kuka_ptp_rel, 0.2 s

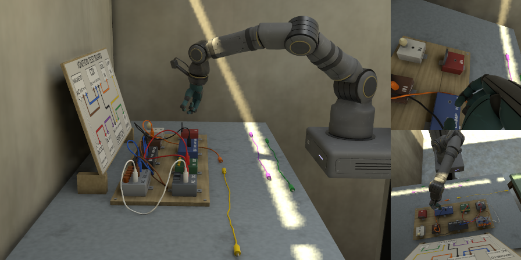R joints -34 52 -62 80 34 62 98, 580 -82 147, 43 26 -87, -39 -81 -44, 12, tips 14 22 90, 14 57 92, 5 37 62. Torso joints 521. Base. Camera 536 1353 470, 1 -97 -26, -100 -1 1

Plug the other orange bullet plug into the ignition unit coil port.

PTP_REL {A1 1.01, A2 -0.54, A3 0.83, A4 -0.63, A5 0.52, A6 7.43, A7 3.65}
GRIP(12.5)
